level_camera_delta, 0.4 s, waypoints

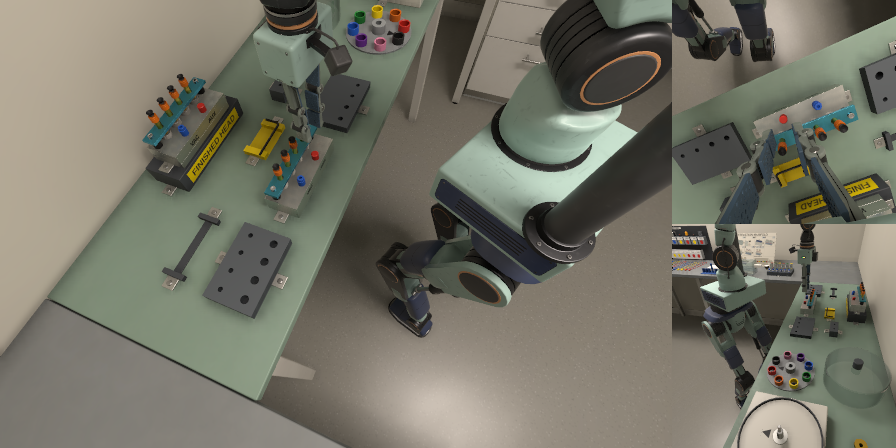R -69 437 408, -1 100 0, -50 0 -86, 26. Camera 1430, -5 90 44, 100 5 0

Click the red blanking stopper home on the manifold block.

R501436501500500500534
